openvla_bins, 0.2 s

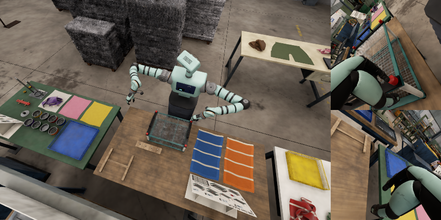R -320 -69 1258, -2 54 84, -77 53 -36, 21, tips 13 16 105, 13 63 105, 5 37 62. L 276 100 1278, -2 53 85, 100 1 2, 16, tips 12 -19 104, 13 -59 105, 6 -37 62. Base. Camera 2125, 2 -53 -85

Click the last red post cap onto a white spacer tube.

128 128 128 128 128 128 67 128 128 128 128 128 128 128 128 128 128 129 130 128 128 128 51 128 128 128 128 128 128 128 128 128 128 128 128
